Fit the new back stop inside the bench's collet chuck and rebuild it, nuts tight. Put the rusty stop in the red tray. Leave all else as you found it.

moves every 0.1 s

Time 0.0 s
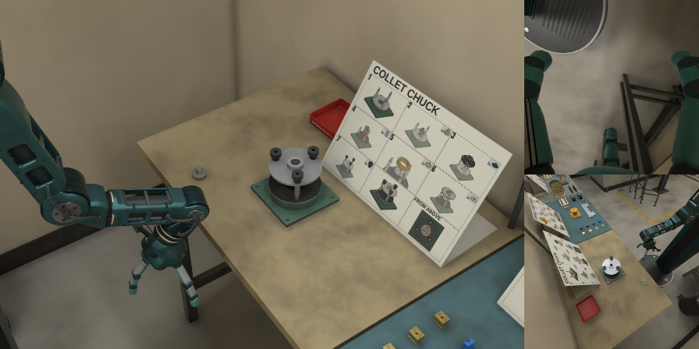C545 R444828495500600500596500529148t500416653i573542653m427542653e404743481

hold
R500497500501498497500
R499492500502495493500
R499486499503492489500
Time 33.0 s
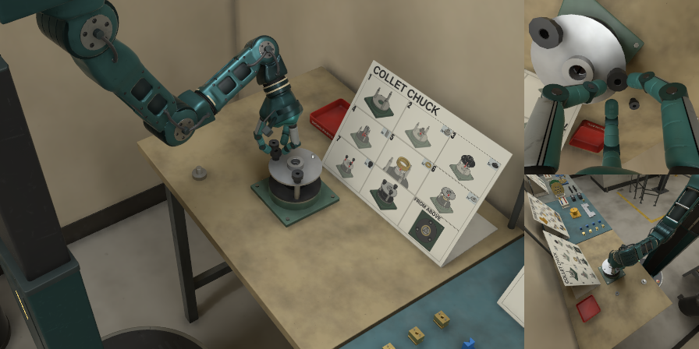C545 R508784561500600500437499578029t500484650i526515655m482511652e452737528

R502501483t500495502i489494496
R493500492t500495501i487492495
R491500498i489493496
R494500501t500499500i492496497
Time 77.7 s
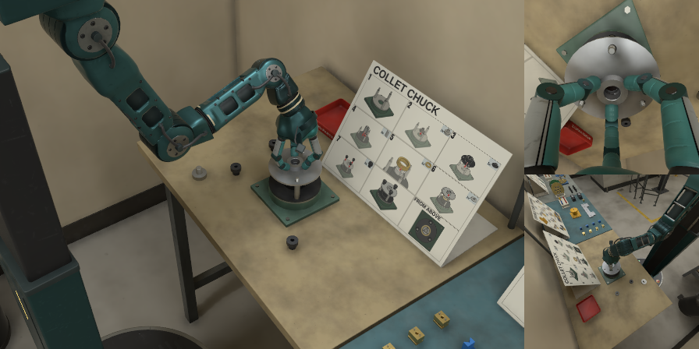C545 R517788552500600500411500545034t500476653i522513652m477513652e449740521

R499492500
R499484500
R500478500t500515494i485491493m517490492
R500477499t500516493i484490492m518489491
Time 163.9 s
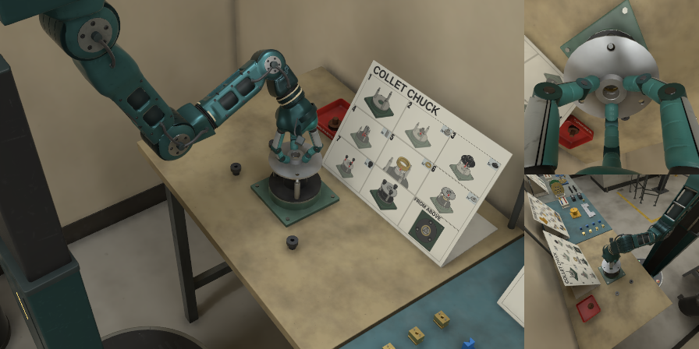C545 R517783553500600500411500545034t500474652i521512652m478513652e450739521

hold
R501501500
R501503500
R500504500
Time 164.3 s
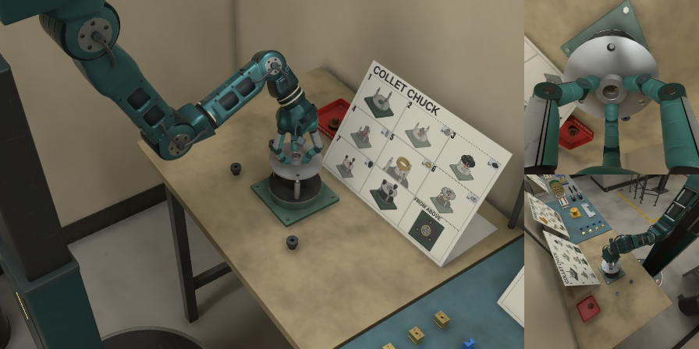C545 R517784553500600500411500545034t500474652i521512652m478513652e450739521

R499505500
R499505500
R500505500
R500505500
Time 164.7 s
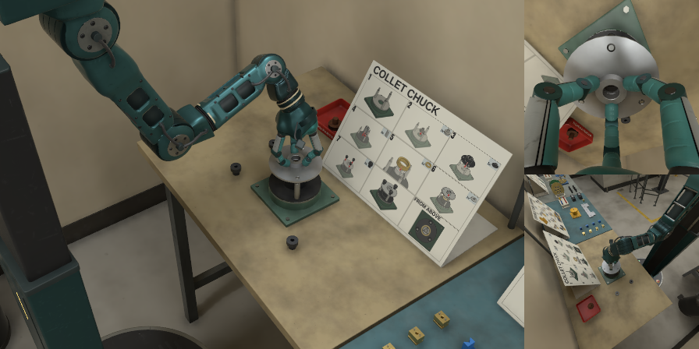C545 R517786553500600500411500545034t500474652i521512652m478513652e450739521

R500506500
R499506500
R500505500
hold
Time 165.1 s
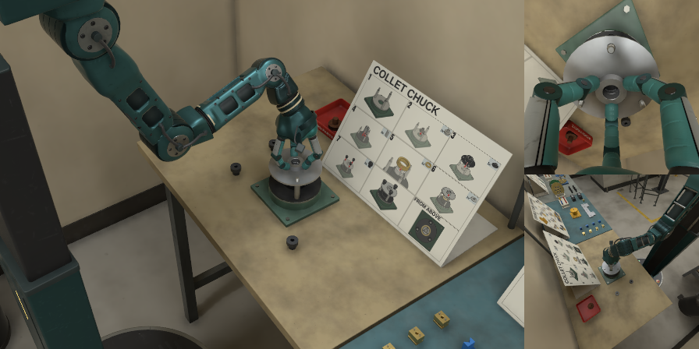C545 R517788553500600500411500545034t500474652i521512652m478513652e449740521

R500500500
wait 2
Rt500508497i490494496m510493496
Rt500499500i499500500m501500500
Ri501500500m499500500
R500501500t500499500i501501500m499501500
Rt500499500i502501500m499501500
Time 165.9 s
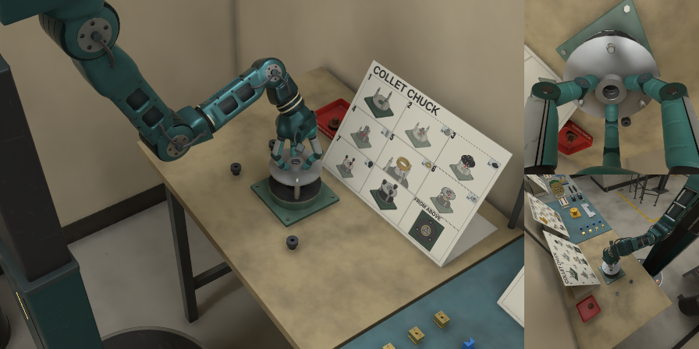C545 R517789553500600500411500545038t500472653i523513652m476514653e449740521

Rt500498500i502501500m498501500
Rt500498500
Ri502501500m498501500
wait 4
R500494500
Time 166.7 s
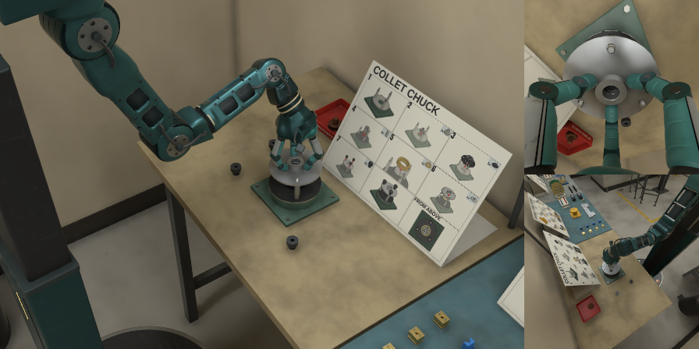C545 R517789553500600500411500545043t500470653i526515653m474515653e449740521

R500484500
R500476494
R499471483
R498477470500499500500
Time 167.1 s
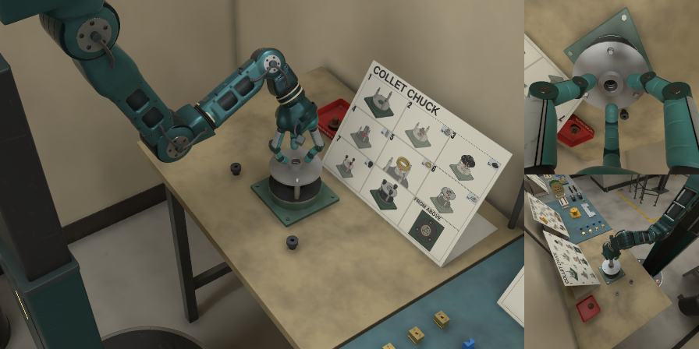C545 R517778548500600500411500545044t500470653i526515653m474515653e450740520

R497490459500498500500
R496501451499497500500
R496506449499497500500
R496513453500497500500
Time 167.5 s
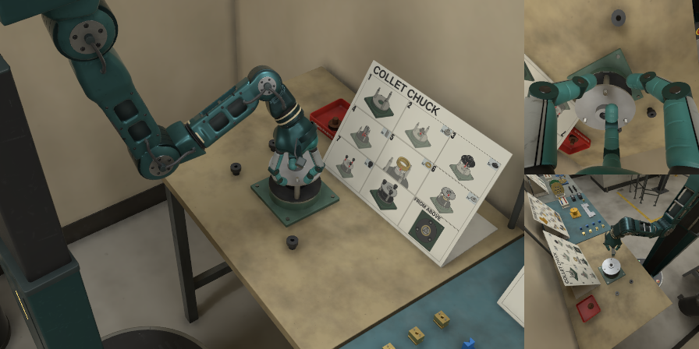C545 R516778531500600500409500542044t500470653i526515653m474515653e444743511

R497524459500498500500
R497533465
R498539471499499500500
R499536477
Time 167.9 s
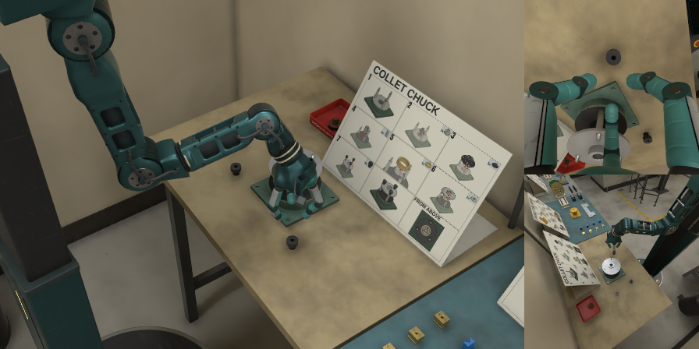C545 R515791516500600500408500540044t500470653i526515653m474515653e436745505

R499528483500499500500
R499517489
R499508495
hold
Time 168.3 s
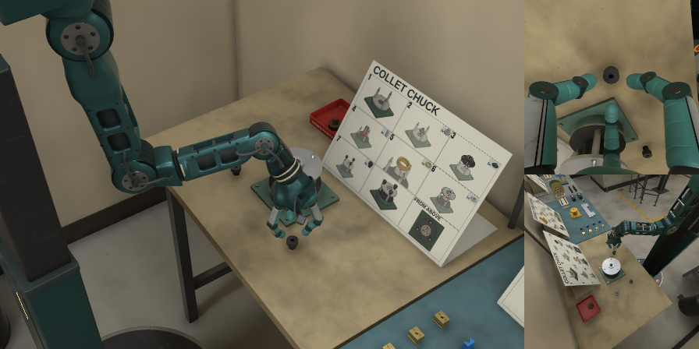C545 R514799511500600500408499539044t500470653i526515653m474515653e434745504

hold
R500510501t500501500m501500500
R500520501
R500524501
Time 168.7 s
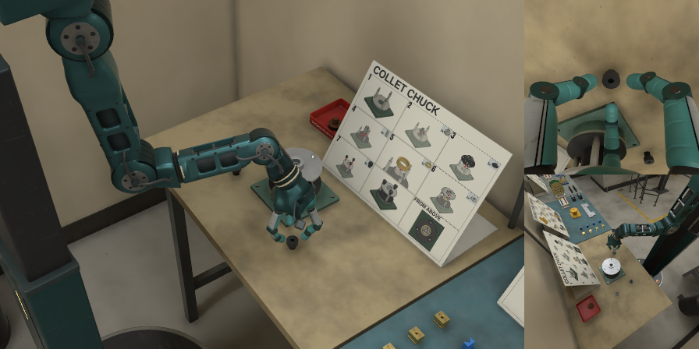C545 R514804511499600500408499539043t500471653i526515653m474515653e434745504

R500522500
R500518500
R500514500
R500507500
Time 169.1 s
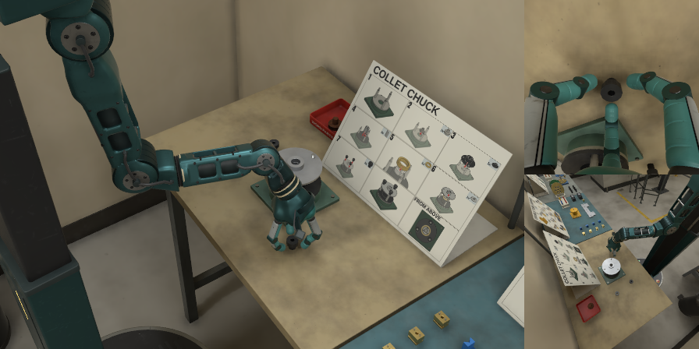C545 R514811511500600500408500539042t500471653i526515653m475515653e434745504

hold
hold
R500500500t500503500i497498500m503498500
Rt500505500i495497500m505497500
Rt500505500m505497500
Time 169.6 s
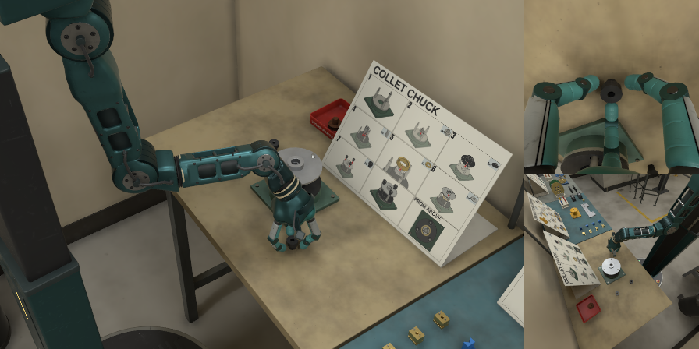C545 R514812511500600500408500539035t500475653i523513653m478513653e434745504

Rt500505500i495497500m505497500
Rt500505500i495497500m505497500
Rt500505500i495497500m505497500
Rt500505500i495497500m505497500
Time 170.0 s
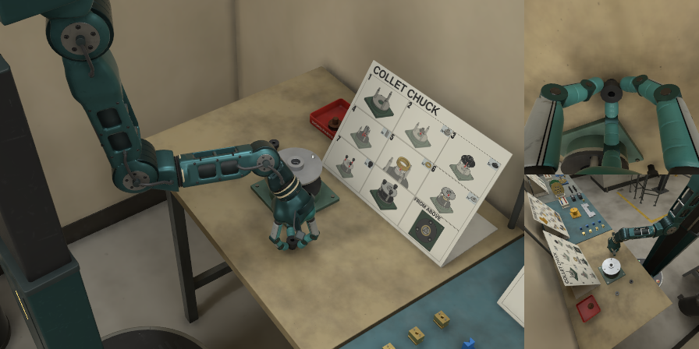C545 R514812511500600500408500539025t500479653i518511653m482510653e434745504

Rt500502499i497498498m504498498
Rt500507497i491495495m510494495
Rt500512494i485491491m516491491
R500498500t500513493i483490491m517490490
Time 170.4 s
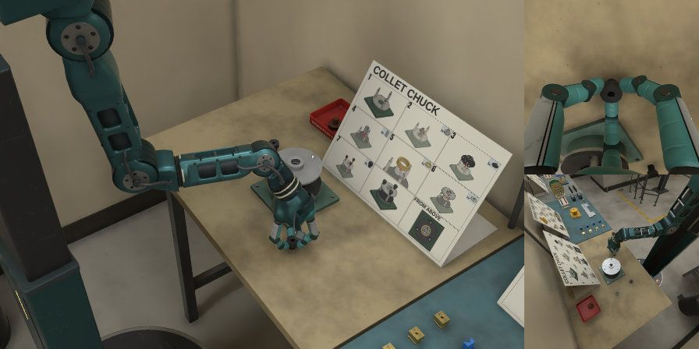C545 R514812511500600500408500539022t500481652i517510652m484509653e434745504

R500488500i484491492
R500475501500499500500m516491491
R501462507500496500500i485491492
R502453514500492500500
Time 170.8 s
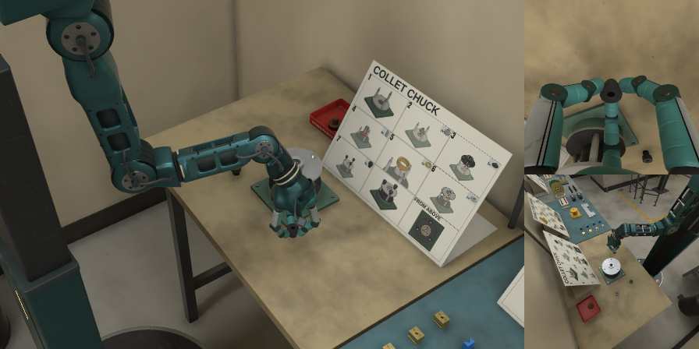C545 R514802512500600500407500537021t500481652i516510652m484509652e434745504

R503449520500489500500
R503451524500487500500
R503457529500485501500
R504463532500483501500
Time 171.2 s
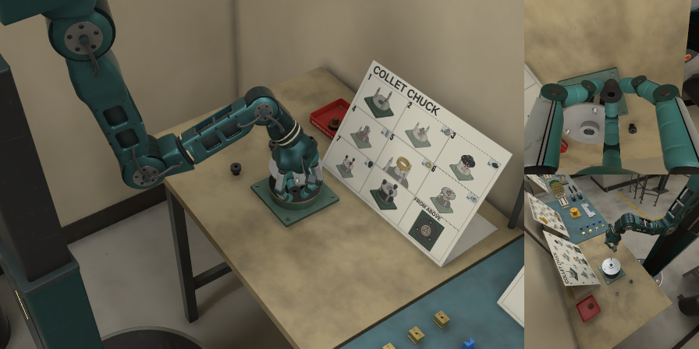C545 R516780523500600500401500517021t500481652i516510652m484509652e438745506

R504475532500482500500
R504487532500482500500
R504497530500482501500
R504504527501483501500
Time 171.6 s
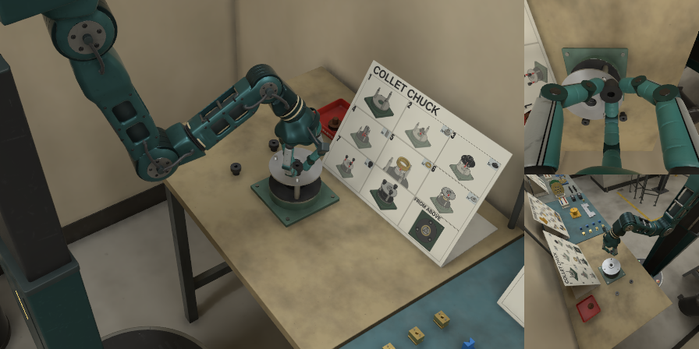C545 R517776535500600499400500494021t500481652i516510652m484509652e443743510

R503514518501489500500
R501520509
R499515502
R499506500
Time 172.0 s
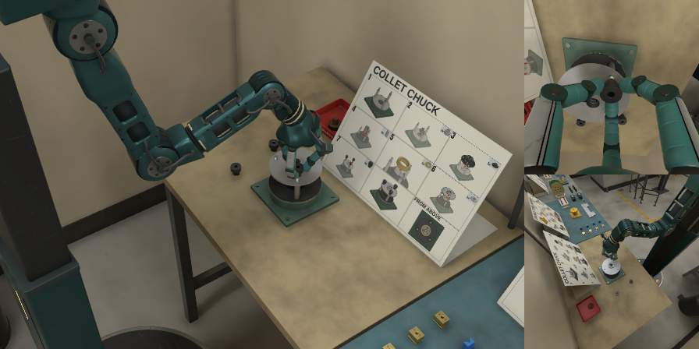C545 R518782540500600500401500484021t500481652i516510652m484509652e443743511

hold
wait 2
Ri486490492m515490491
R500501500i486490492m515490491
R500503500i486490492m515490491
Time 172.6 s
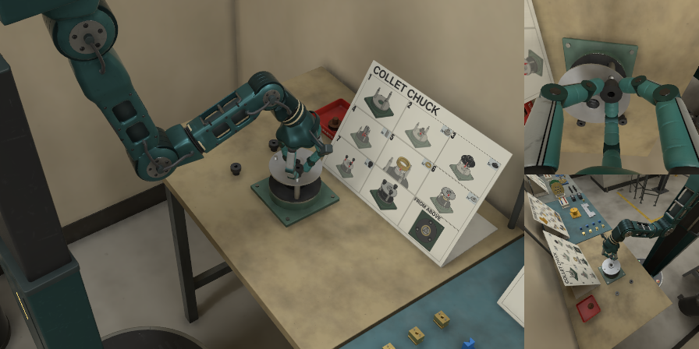C545 R518782540500600500401500484021t500481652i517510652m484509652e443743510

R500505500i486490492m515490491
R500506500i486490492m515490491
R500506500i486490492m515490491
R500505500i486490492m515490491
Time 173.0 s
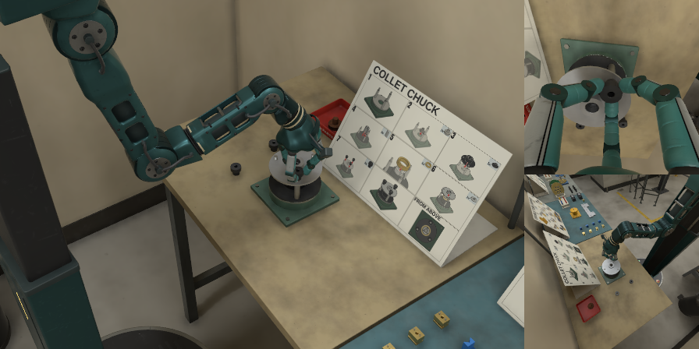C545 R518785540500600500401500484021t500481652i517510652m484509652e442743510

R500504500i486490492m515490491
Ri486490492m515490491
Ri486490492m515490491
Ri486489492m515490491
Ri486489492m515490491
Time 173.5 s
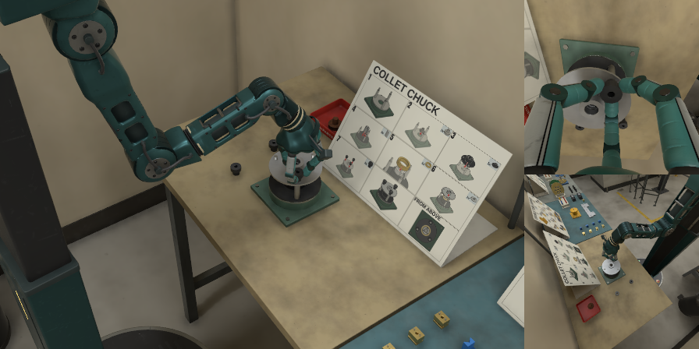C545 R518786540500600500401500484021t500481652i517510652m484509652e442743510

R500500501500509500500i486489492m514490491
R500500500500528500500i486489492m514490491
R500500500500543500500i486489492m514490492
R500500500500549500500i486489492m514490491
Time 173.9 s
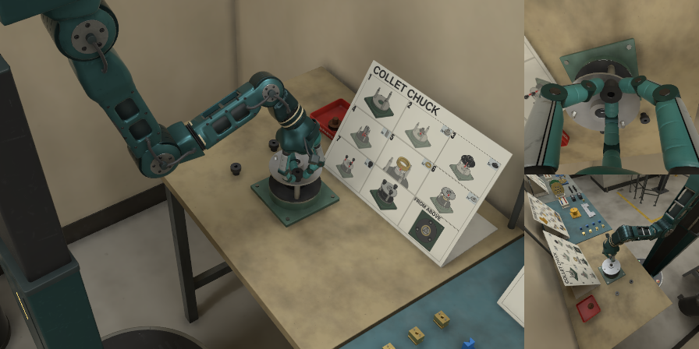C545 R518786540500600500402500518021t500481652i516509652m484509652e444743512

R500500500500550500500i487489492m515489491
R500500500500550500500i487489492m514489491
R500500500500549500500i487489492m514489491
R500500500499549501500i487489492m514489491
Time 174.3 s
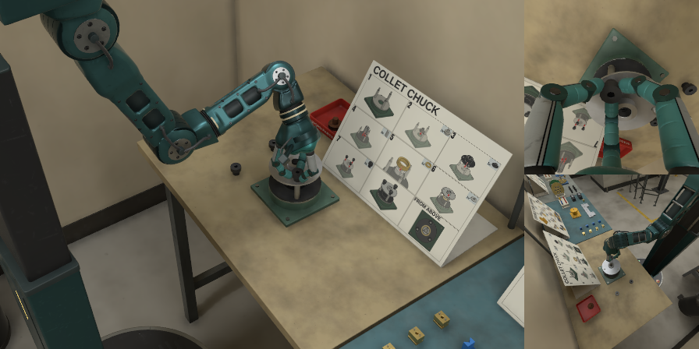C545 R518786540501600501445500583021t500481652i516509652m484509652e451740519

R500500500499541501500i487489492m514489491
R500500500499522501500i487489492m515489491
Ri487489492m514489491
Ri487489492m514489491
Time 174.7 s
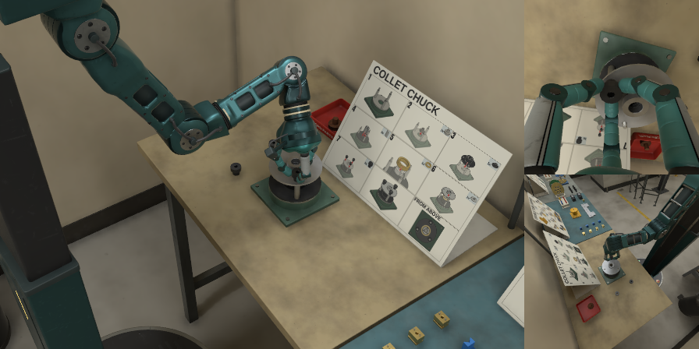C545 R518786540500600499470501596021t500481652i516509652m484509652e457736522

R500500499500500500500i487489492m514489491
Ri487489492m514489491
Rt500507497i493494496m508494496
R500500500501500500500t500501500i499499500m501499500
R500498500501497500500t500499500i501500500m499500500
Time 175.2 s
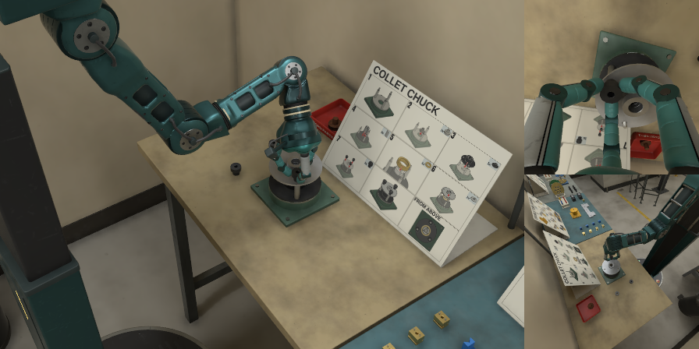C545 R518786540500600500470500596023t500480652i517510652m484509652e457736522

R500495500500489500500t500499500
R500494500500476500500
R500495500500460500500
R499498500500448500500
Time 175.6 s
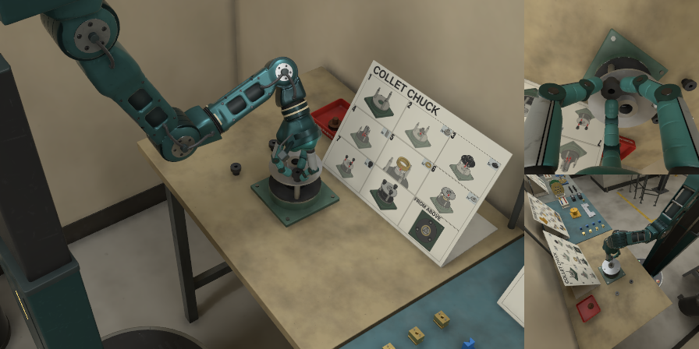C545 R518784540499600500441500581026t500478652i518511652m483510652e453739520

R499499500501444499500t500501499
R496500501501454499500
R488500504500475499500t500501499
R483500503t500502499
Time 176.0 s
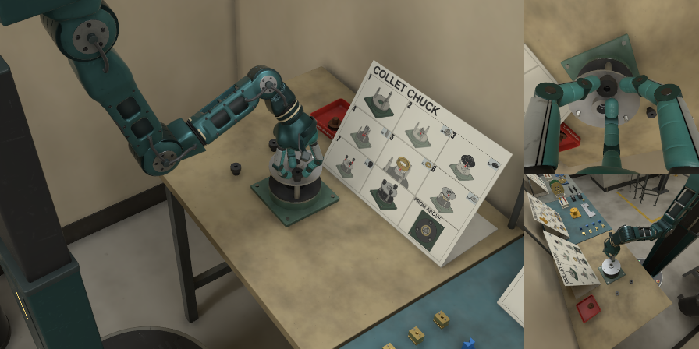C545 R516783540500600500405501532027t500475653i518510652m483510652e444743514

R483501496t500506498
R489503490t500511497
R500503490t500514496
R509502492t500514496
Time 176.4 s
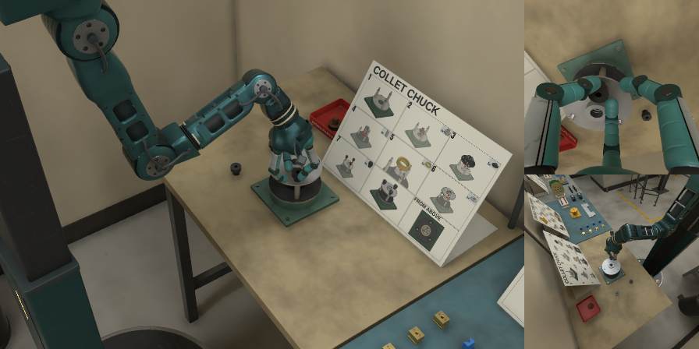C545 R514783537501600500405501531025t500478652i518510652m483510652e441744511

R514501493t500511496
R518501495500500500500
R524501496t500501500
R522502500t500496502m509495497
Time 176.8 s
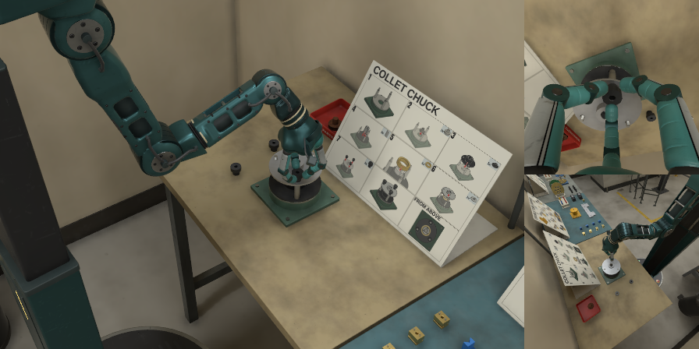C545 R520783537500600500404500529028t500485650i518510652m473516655e446742513

R512503506t500494503m514492496
R502502512m515492495
R497500516500501500500m512493496
R494499519t500499500
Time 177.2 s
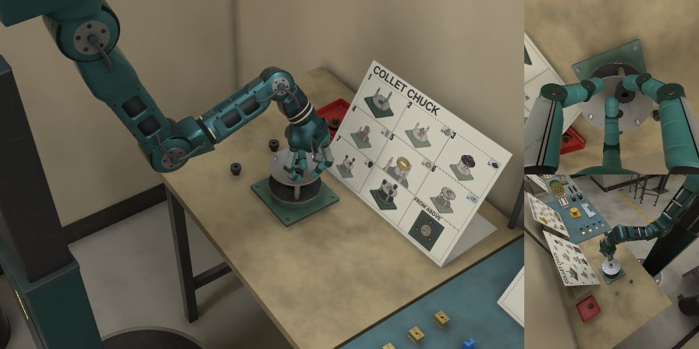C545 R522784540500600499405500530025t500480652i524514654m487507650e449741515

R491500523i495497498m504498498
R489501521i490494497m500500499
R488501508i486492496m495503502
R488501495i486492495m494504503
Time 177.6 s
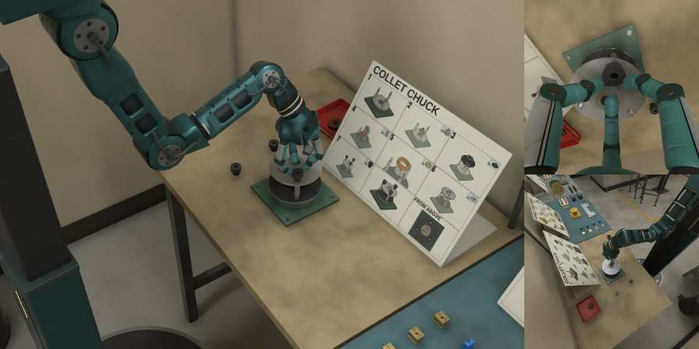C545 R517784545500600500405500530022t500480652i519511653m487508650e447742516

R487500488i489494495
R487500485
R484502480t500503499i501501500
R487503479t500508497i505503502
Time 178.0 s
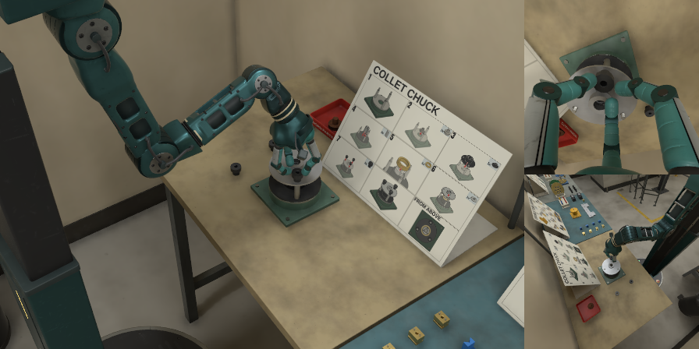C545 R514783540502600500405502530026t500470654i513507649m484509652e442743513

R497504484t500513496i506503503
R509504491t500513496
R516503494t500509497
R519502496
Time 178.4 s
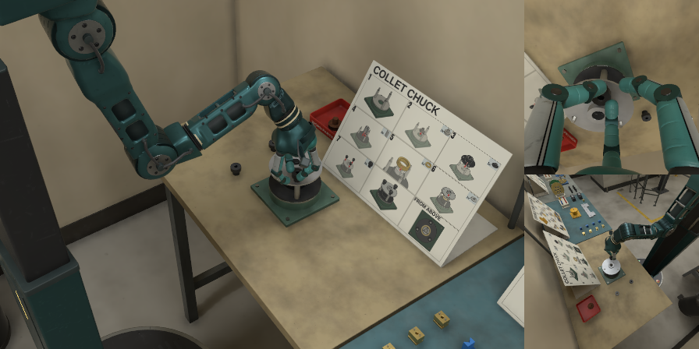C545 R515783536499600500405499530023t500485650i517510652m479512653e443743512

R524501496t500499500
R523503499t500496502m507496498
R513504506t500495502m512493496
R503503512m513492495
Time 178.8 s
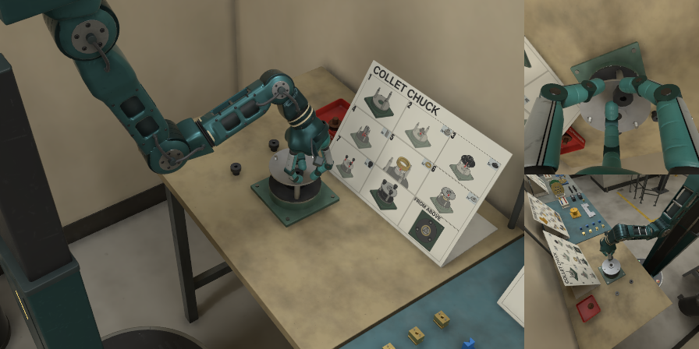C545 R522784538500600500405499530026t500482651i517510652m478513654e448742514

R497500516m511494496
R494499519m507496497
R491500523i495497498
R489501521i490494497m498501501
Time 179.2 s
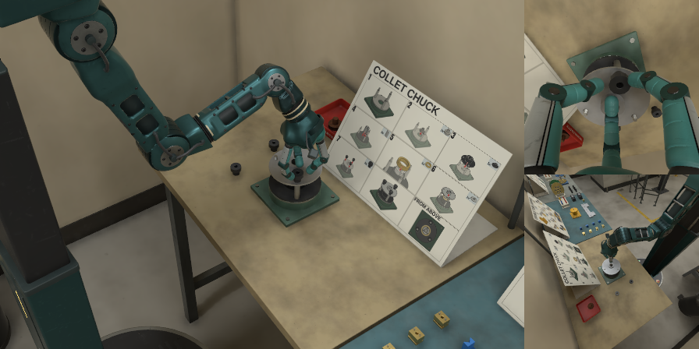C545 R519784544500600500405500531027t500480652i527516655m488507649e448741516

R489501508i486492495m495503502
R491500496i487492495
R495500493i490494495
Ri494496497m498501501
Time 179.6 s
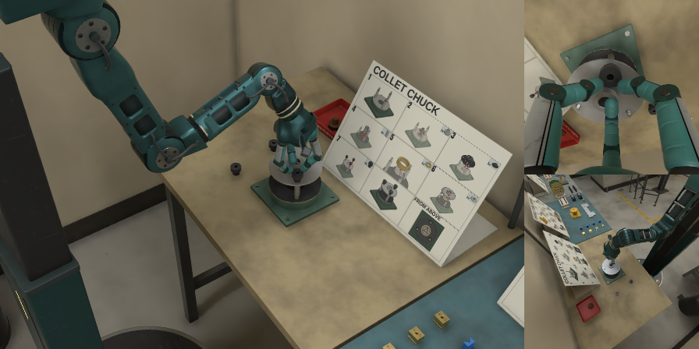C545 R516784545500600500405500530021t500479652i515509650m484509651e445742515

hold
R499500497i498499500
hold
R497501494t500502499i501500501
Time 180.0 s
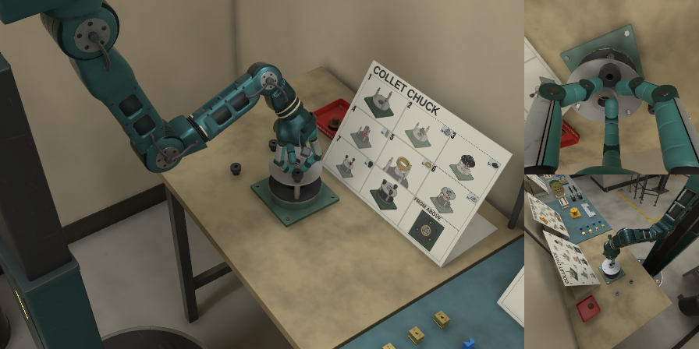C545 R516784544500600500405500530021t500478652i513507650m483510652e445742515

R491501491i501501501
R487501486t500503499i503501501
R484502480i504502502
R488503478t500510497
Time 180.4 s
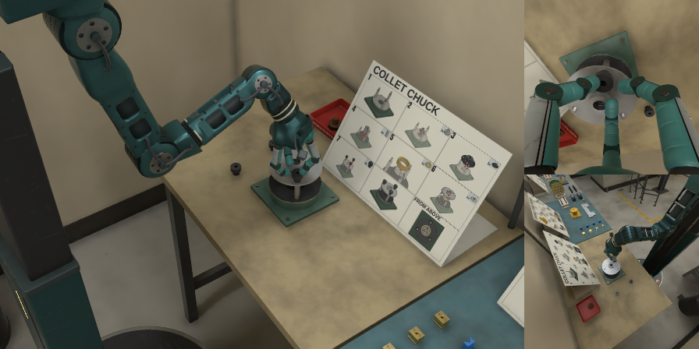C545 R515783541502600501405502530025t500474653i515509651m483510652e442743512

R499505484t500510497i503501501
R509506490t500510497
R515504493
R519502495
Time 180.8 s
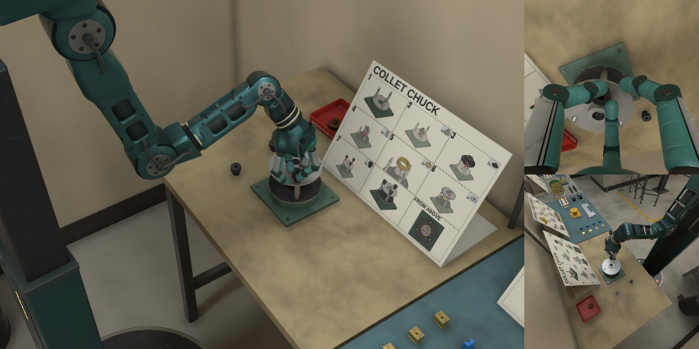C545 R516784536500600500405499530024t500485650i517510652m478513653e443743512

R525502496t500498501
R522503500t500496502m509495498
R512504507t500495502m513493497
R501503514m513492496
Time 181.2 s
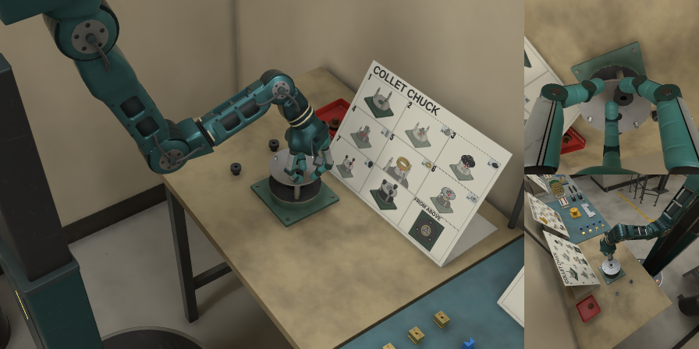C545 R522784538500600501405499530026t500482651i517510652m479512653e448741514

R497500517m510494496
R494499519m507496497
R491500523i495497498m501499499
R489501520i490494497m497502502
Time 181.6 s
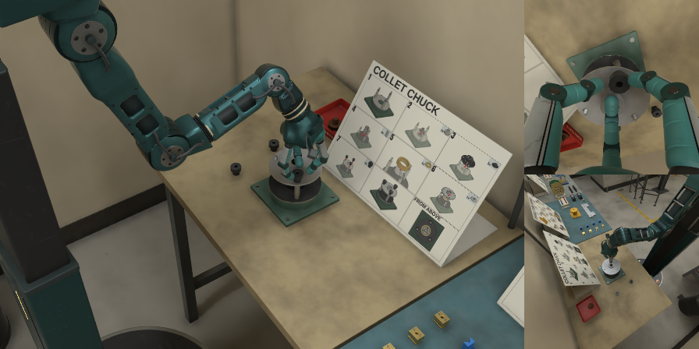C545 R520784543500600499405500531027t500480652i528516655m488507650e448741516

R489501507i486492496m495503502
R488500494i487492495
R487500488i490494496
R486500485
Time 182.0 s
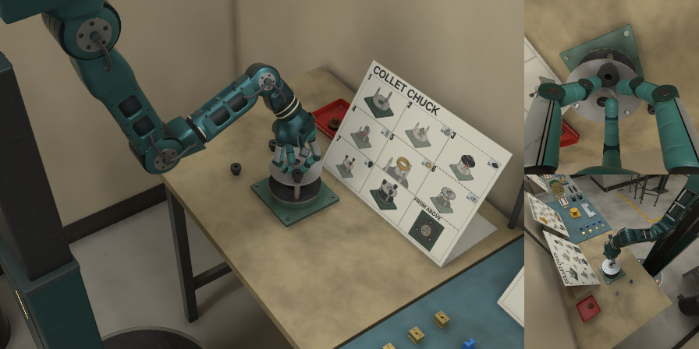C545 R516784544501600501405501530022t500477653i513508650m484509652e444743514

R484502480i502501501
R488503479t500509497i505503502
R499504484t500514495
R506504492t500514495
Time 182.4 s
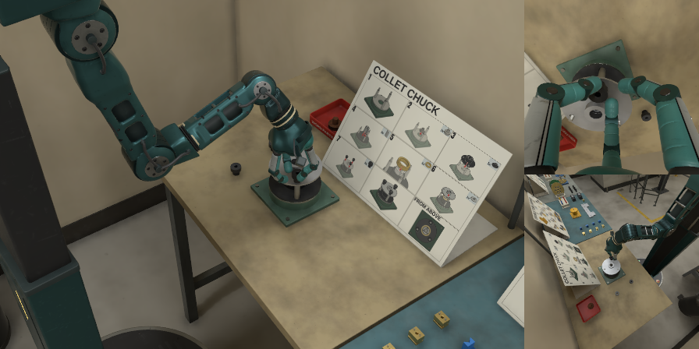C545 R514784536501600500405501531022t500480651i516509651m483510652e441744511

R507502499t500509497
R504501501
hold
Rt500501500
